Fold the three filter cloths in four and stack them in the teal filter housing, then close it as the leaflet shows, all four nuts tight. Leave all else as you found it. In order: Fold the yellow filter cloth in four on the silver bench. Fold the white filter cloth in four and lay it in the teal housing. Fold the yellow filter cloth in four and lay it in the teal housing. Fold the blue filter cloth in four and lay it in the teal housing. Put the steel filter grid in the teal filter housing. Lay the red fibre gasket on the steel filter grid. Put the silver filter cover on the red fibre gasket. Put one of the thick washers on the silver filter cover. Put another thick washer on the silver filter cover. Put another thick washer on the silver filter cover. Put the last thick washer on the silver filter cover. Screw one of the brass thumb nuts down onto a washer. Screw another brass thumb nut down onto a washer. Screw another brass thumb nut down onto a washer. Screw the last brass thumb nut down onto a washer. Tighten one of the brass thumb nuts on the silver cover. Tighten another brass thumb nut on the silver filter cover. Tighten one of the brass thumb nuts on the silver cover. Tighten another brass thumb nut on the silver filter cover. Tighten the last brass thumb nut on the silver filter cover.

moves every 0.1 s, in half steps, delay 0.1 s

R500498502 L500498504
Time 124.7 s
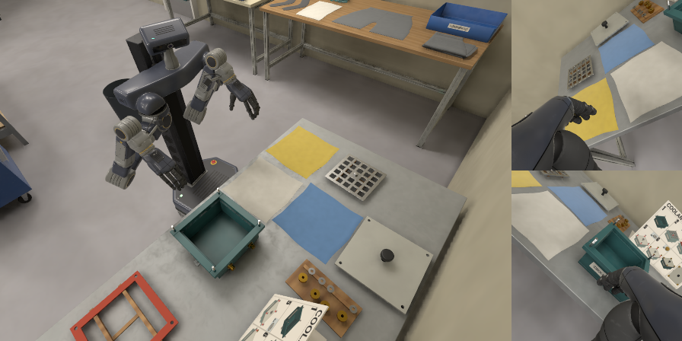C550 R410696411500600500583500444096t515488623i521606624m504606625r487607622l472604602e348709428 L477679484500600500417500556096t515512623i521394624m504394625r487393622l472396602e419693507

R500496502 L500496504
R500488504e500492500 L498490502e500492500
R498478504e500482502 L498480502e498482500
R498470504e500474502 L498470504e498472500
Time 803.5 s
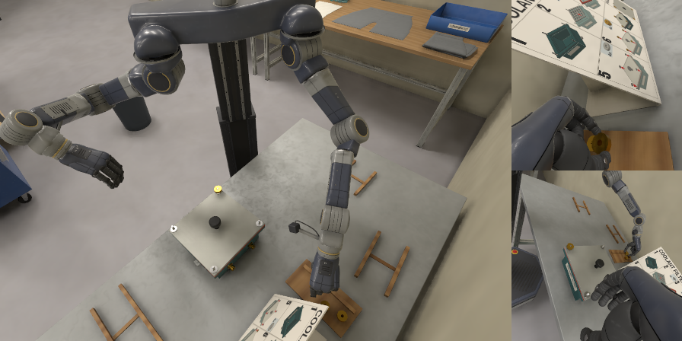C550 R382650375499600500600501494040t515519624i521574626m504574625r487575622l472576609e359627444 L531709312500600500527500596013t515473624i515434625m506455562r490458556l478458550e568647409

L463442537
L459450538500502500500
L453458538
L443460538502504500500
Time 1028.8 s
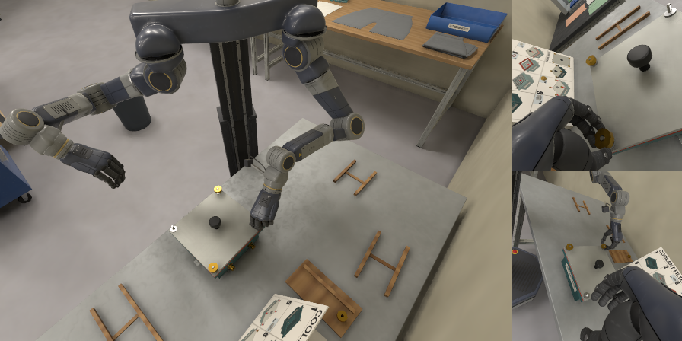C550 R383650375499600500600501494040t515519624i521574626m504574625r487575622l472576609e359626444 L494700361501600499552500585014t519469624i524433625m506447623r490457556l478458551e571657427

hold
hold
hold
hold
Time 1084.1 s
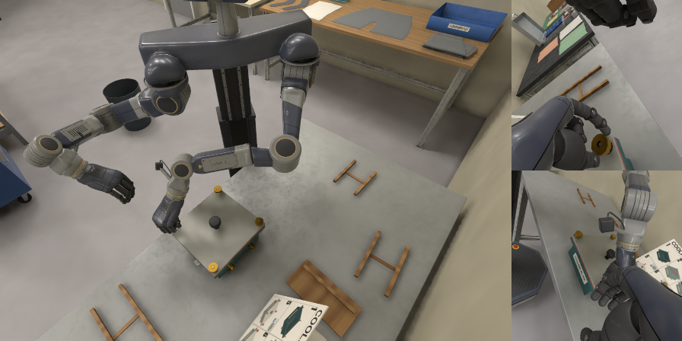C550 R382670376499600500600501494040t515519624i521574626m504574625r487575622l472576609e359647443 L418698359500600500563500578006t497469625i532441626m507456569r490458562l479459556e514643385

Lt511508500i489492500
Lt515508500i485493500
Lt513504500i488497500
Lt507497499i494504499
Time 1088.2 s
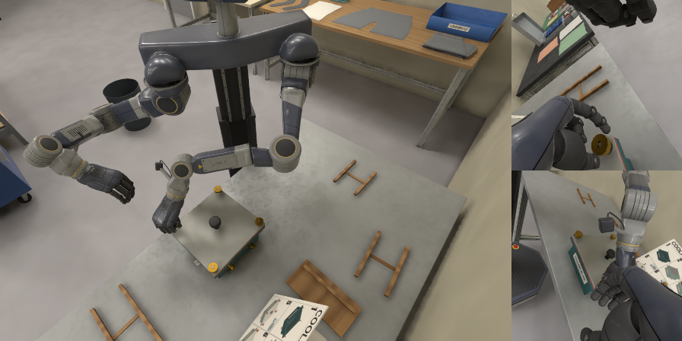C550 R382670375499600500600501494040t515519624i521574626m504574625r487575622l472576609e359647443 L418698359500600500563500578010t499471625i530437626m507456569r490458562l479459556e514643385

Lt512502499i489498499
Lt507495499i495506499
Lt503488498i500512498
Lt501486498i501514498
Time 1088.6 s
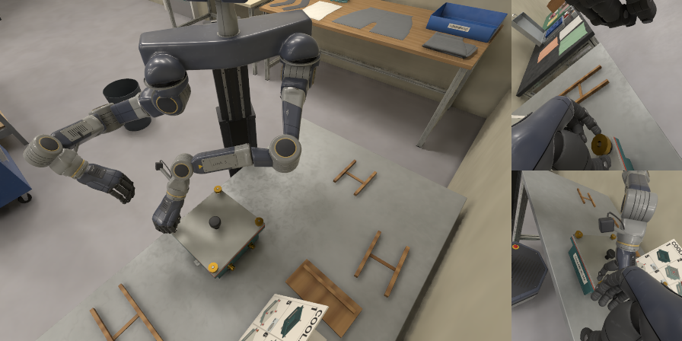C550 R382670376499600500600501494040t515519624i521574626m504574625r487575622l472576609e359647443 L418698359500600500563500578017t514476624i515433625m507456569r490458562l479459556e514643385

Lt498488498i502513497
Li503512497
Lt497487497i504513496
Lt497486497i505513496
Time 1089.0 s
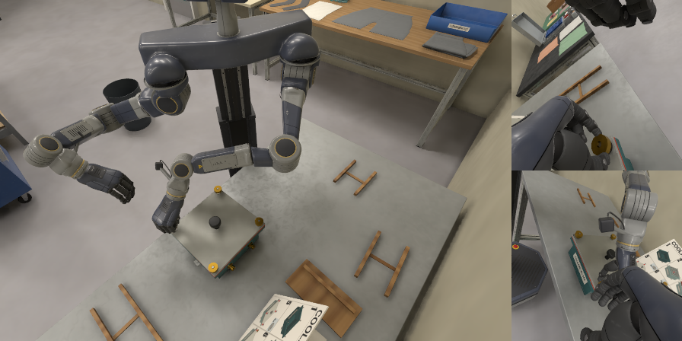C550 R382670376499600500600501494040t515519624i521574626m504574625r487575622l472576609e359647443 L418698359500600500563500578013t513474624i516436626m507456569r490458562l479459556e514643385

Lt496485497i504513496
Lt497484498i504514496
Lt498484498i502514496
Lt500484498i501514496
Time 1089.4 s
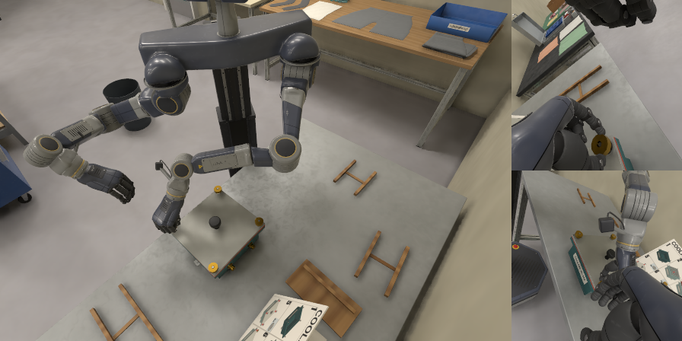C550 R382670376499600500600501494040t515519624i521574626m504574625r487575622l472576609e359647443 L418698359500600500563500578010t506472624i523438626m507456569r490458562l479459556e514643385

Lt502485498i498514496
Lt497498500i503501500
Lt496501500i505498500
Lt497503500i504497500
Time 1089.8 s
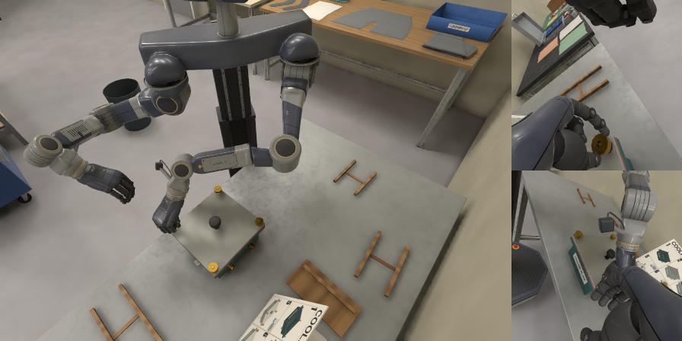C550 R382670376499600500600501494040t515519624i521574626m504574625r487575622l472576609e359647443 L418698359500600500563500578004t499468624i529442625m507456569r490458562l479459556e514643385

Lt502506500i498494500
Lt510508500i491492500
Lt515508500i486492500
Lt514504500i487496500
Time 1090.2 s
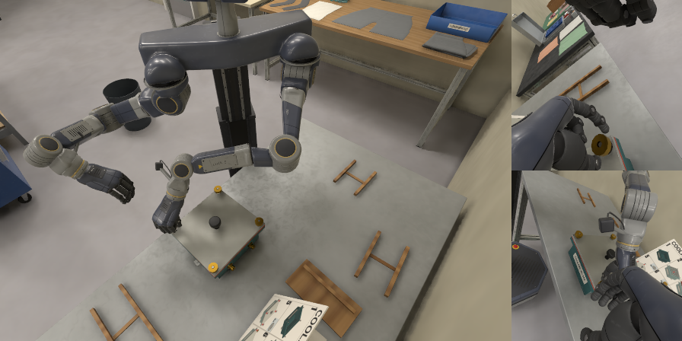C550 R382670375499600500600501494040t515519624i521574626m504574625r487575622l472576609e359647443 L418698359500600500563500578013t501473625i528435625m507456569r490458562l479459556e514643385

Lt508498499i492503499
Lt504491498i498510498
Lt502486498i501514498
Lt499487498i502513498
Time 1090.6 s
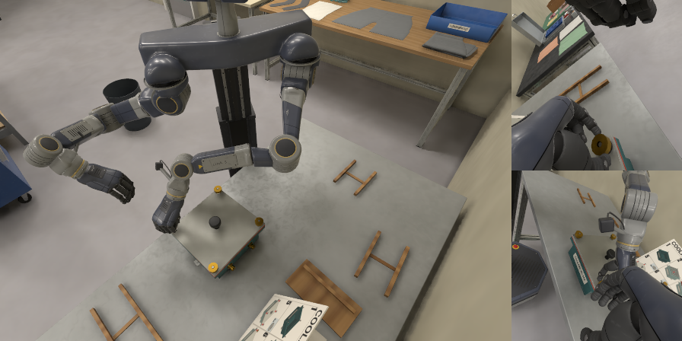C550 R382670376499600500600501494040t515519624i521574626m504574625r487575622l472576609e359647443 L418698359500600500563500578015t514475624i516434625m507456569r490458562l479459556e514643385

Lt498488498
Lt498488497i503512496
Lt497487497i504513496
Lt496486497i504513496
